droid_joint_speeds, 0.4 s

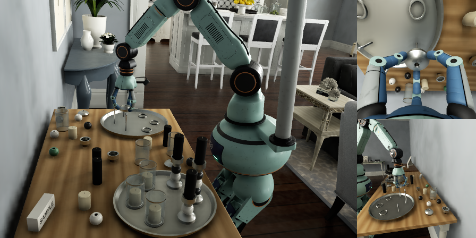R joints 30 31 103 6 40 -95, 417 -248 128, 0 0 -100, 49 87 0, 48, tips 0 -31 147, 29 16 147, -28 17 146. Torso joints 280. Base. Camera 521 1090 650, -24 -89 -39, -97 22 9

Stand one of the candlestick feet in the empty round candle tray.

[-0.01, 0.08, 0.01, 0.01, -0.09, -0.01, 0.77, 0.000, 0.000, 0.000, 0.000, 0.000, 0.000, 0.000, 0.000, 0.000, 0.000, 0.000, 0.000, 0.000]
